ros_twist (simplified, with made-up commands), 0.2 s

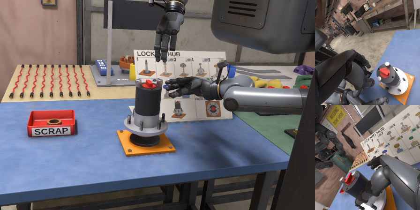R 442 -47 198, 45 84 -29, 87 -48 -5, 96, tips 17 -13 122, 29 106 123, 6 107 125, -18 107 121. L 466 -14 309, 0 -1 -100, 70 -71 0, 34, tips 17 -22 124, 26 -72 125, 6 -72 125, -13 -40 67. Base. Camera -294 539 505, 76 -55 -36, -56 -83 8

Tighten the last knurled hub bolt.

right_twist: {linear: {x: -0.065, y: -0.123, z: 0.042}, angular: {x: 0.00, y: 0.00, z: 0.00}}
right_gripper: {position: 0.096}
right_thumb: {thumb_x: 0.000, thumb_y: 0.000, thumb_z: 0.000}
right_index: {index_x: 0.000, index_y: 0.000, index_z: 0.000}
right_middle: {middle_x: 0.000, middle_y: 0.000, middle_z: 0.000}
right_ring: {ring_x: 0.000, ring_y: 0.000, ring_z: 0.000}
left_twist: {linear: {x: 0.000, y: 0.000, z: 0.000}, angular: {x: 0.00, y: 0.00, z: 0.00}}
left_gripper: {position: 0.034}
left_thumb: {thumb_x: 0.000, thumb_y: 0.000, thumb_z: 0.000}
left_index: {index_x: 0.000, index_y: 0.000, index_z: 0.000}
left_middle: {middle_x: 0.000, middle_y: 0.000, middle_z: 0.000}
left_ring: {ring_x: 0.000, ring_y: 0.000, ring_z: 0.000}
cmd_vel: {linear: {x: 0.000, y: 0.000}, angular: {z: 0.00}}
